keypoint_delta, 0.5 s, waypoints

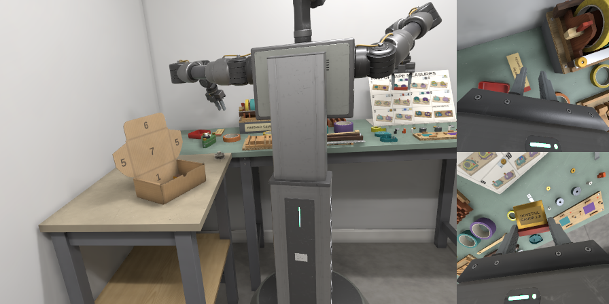R 850 261 1662, 0 100 0, 87 0 -50, 59. L -72 325 1949, 30 88 37, 78 0 -63, 26. Base. Camera 1365, -3 30 95, 100 10 0

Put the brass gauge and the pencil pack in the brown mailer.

R398501517505501497495501502 L497558543486526439392530418 B500500500
